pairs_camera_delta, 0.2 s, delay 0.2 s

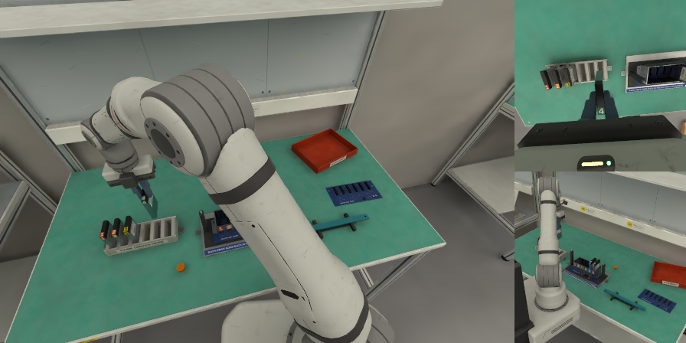R -321 63 681, 4 68 73, 97 -20 13, 13. Base. Camera 775, 0 -68 -73

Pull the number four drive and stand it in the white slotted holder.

position x=-63 y=+48 z=+37 rotation rx=+0.5 ry=+0.1 rz=-0.1 grip=-13
